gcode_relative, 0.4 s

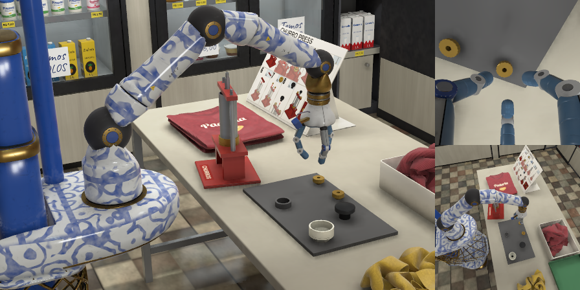R 613 -20 94, -1 0 -100, 12 99 0, 43, tips 0 -30 147, 26 15 147, -25 15 147. Camera -276 -1585 851, 33 87 -37, 93 -37 -4

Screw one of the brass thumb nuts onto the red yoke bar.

G91 G1 X3.0 Y-2.8 Z-4.3 A0.0 B0.0 C1.1 S43.0
